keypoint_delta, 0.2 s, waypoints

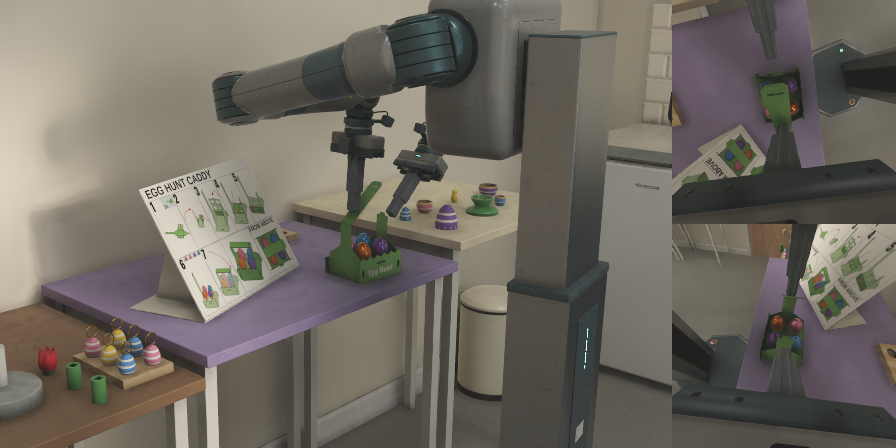R 141 522 2076, -51 71 -50, -70 0 71, 0. L 43 485 1978, -5 100 -6, 70 0 -71, 0. Base. Camera 661, 0 26 97, 100 0 0

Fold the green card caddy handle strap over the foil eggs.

R490518490502500497496500503 L495518495497500497497500497 B500500500
